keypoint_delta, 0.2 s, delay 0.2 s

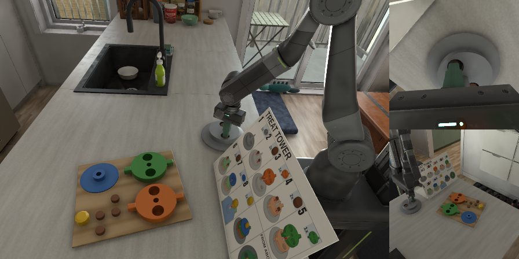R 160 644 738, 0 100 0, -86 0 51, 0. Base. Camera 697, 3 65 76, 100 -5 0

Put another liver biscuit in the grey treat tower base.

R500509500504500497496500502
